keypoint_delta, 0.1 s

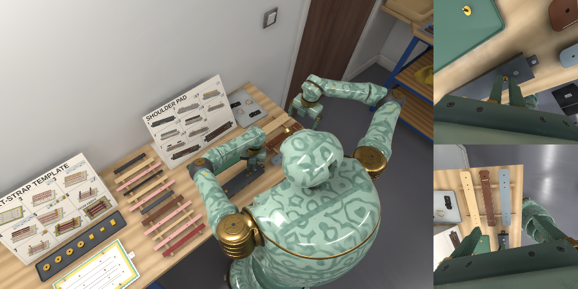R 341 1032 795, 0 100 0, 74 0 -67, 110. L 128 1225 675, -3 98 -17, 99 1 -12, 14. Base. Camera 1277, -2 84 55, 100 3 0

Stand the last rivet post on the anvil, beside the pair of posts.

R500500500 L491484512500501503500501504 B500500500
